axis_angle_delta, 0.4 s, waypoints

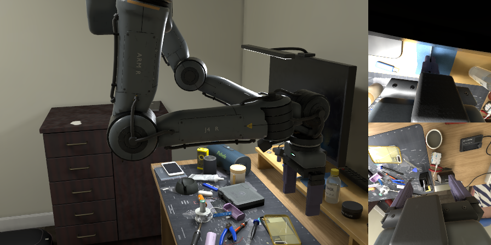R 345 -250 148, 0 0 -100, 0 -100 0, 94. L 587 105 24, 34 0 -94, 0 -100 0, 2. Base. Camera -54 -927 550, 19 94 -28, 98 -20 -2

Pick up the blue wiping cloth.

right position: -0.1 0.0 0.0
left position: -3.7 0.1 5.5; rotation: 0.17 0.63 -0.76 0.7; gripper: 0.0
base: 0.0 0.0 0.0
